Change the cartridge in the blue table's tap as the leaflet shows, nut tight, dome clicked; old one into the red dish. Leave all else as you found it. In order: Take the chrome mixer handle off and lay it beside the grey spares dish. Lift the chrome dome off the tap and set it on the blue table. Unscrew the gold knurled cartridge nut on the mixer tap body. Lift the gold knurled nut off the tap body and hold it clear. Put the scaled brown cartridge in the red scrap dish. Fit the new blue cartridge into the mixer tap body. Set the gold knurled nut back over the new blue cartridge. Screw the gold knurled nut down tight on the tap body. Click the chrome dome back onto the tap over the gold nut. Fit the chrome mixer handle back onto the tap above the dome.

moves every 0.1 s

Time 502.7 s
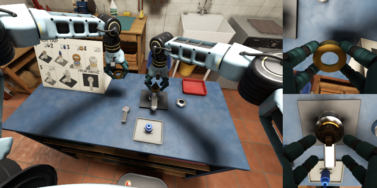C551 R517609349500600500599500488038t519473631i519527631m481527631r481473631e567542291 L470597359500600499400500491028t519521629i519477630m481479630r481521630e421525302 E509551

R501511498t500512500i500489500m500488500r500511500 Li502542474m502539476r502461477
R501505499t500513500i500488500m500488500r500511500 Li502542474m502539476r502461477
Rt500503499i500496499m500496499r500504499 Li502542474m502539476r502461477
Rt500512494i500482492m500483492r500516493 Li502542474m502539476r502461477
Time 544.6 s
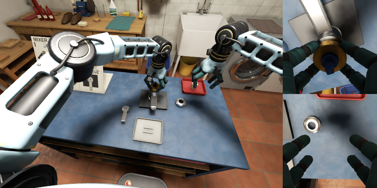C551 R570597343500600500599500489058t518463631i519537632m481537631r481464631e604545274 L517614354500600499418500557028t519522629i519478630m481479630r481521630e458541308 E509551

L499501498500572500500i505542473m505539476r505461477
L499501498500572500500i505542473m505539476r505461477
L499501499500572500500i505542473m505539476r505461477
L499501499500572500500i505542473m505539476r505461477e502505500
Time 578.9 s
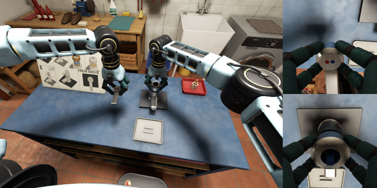C551 R517613354500600500599500489037t519475630i519527631m481527630r481474630e563553292 L472597333499600500600501491015t520515628i519484629m481483630r481518630e405533298 E509551

R501507498i502455474m501455474r502543475
R501507499i502455474m502455474r502543475
R501506499i502455475m502455474r502543476
R501507499i502455475m502455474r502543476
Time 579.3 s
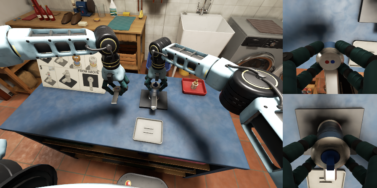C551 R517615354500600500599500489037t519475630i519527631m481527630r481474630e563554292 L472597333499600500600501491015t520515628i519484629m481483630r481518630e406533298 E509551

R501509499i502455475m502455474r502543476
R501511499i502455475m502455474r502543476
R501512499i502455475m502455474r502543476
Rt499529487m500456475
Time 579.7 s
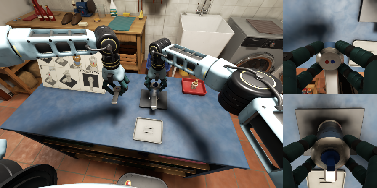C551 R517615355500600501599500489037t519475630i519527631m481527630r481474630e562554293 L472597334499600500600501491015t520515628i519484629m481483630r481518630e406533299 E509551

hold
hold
R501508499t500516495i500475491m500475491r500525491
R501506499t500500501i500501500m500500501r500501500
R501503499t500498500i500502500m500502500r500498500
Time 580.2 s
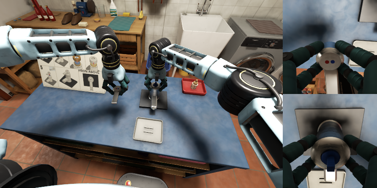C551 R517615355500600500599500489039t520474630i519528631m481528630r481473630e562554293 L473597334499600500600501491015t520515628i519484629m481483630r481518630e406533299 E509551

R502501499t500496500i500503500m500504500r500496500
R502499499t499491500i500507500m500508500r500491500
R501496498t499490501i500509500m500508500r500490500
R501490497t499494501i500506500
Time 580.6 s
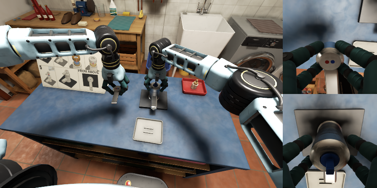C551 R517615354500600500599500489054t519465630i519535631m481535631r481465631e563554292 L472597333499600500600501491015t520515628i519484629m481483630r481518630e405533298 E509551

R500482497m500502500r500497500
R501469498
R503458498 L502499500
R513452496 L509499502500501500500
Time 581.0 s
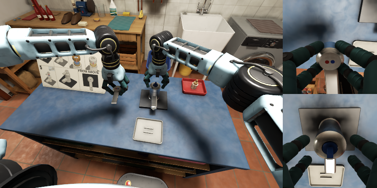C551 R517609354500600500599500489058t518463631i519537631m481537631r481462631e564550292 L472597333499600500600501491015t520515628i519484629m481483630r481518630e406533298 E509551

R525454493 L518498506
R542468490 L535497514500502500500
R556483488 L549496521500503500500
R565493486 L560496526500504500500
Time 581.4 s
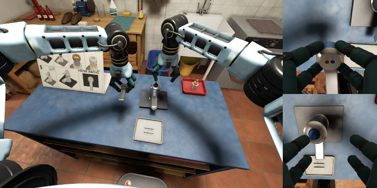C551 R529595352500600501599500489058t518463631i519537631m481537631r481462631e576544290 L482597338499600499599501489015t520515628i519484629m481483630r481518630e415533303 E509551

R567497485 L564495528500505500500
R566498485 L565495528501505499500
R565498484 L564496527501505499500
R564498485 L560500525501504499500
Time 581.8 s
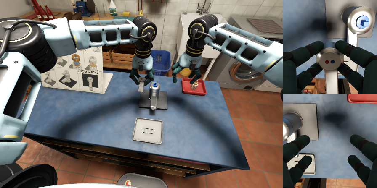C551 R550594347500600501599501489058t518463631i519537631m481537631r481462631e592544283 L502595347498600498599501483015t520515628i519484629m481483630r481518630e437535309 E509551

R561498485 L553507523502504499500
R550499488 L537514515
R535499491 L520518508
R518499495 L506514503
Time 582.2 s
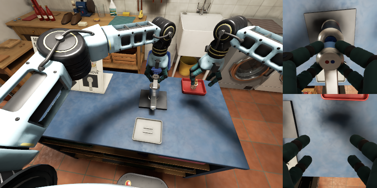C551 R568594344499600501599501489058t518463631i519537631m481537631r481462631e602545275 L517599354498600499598501480015t520515628i519484629m481483630r481518630e455540308 E509551

L499508500501500499500
hold
hold
hold
